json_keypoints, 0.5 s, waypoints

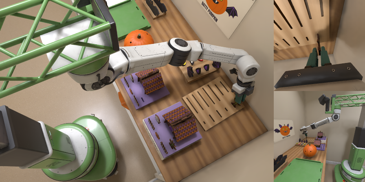R 957 -259 102, 2 -42 -91, 100 7 -1, 15. Base. Camera 331 -334 1076, 16 33 -93, 90 -43 0
{"arm": {"points": [953.8, -208.2, 210.9, 939.2, -260.1, 102.3, 974.0, -257.7, 102.1]}, "base": [0.0, 0.0, 0.000]}

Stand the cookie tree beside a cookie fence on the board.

{"arm": {"points": [953.9, -211.5, 204.2, 943.4, -263.2, 95.5, 971.2, -261.2, 95.4]}}
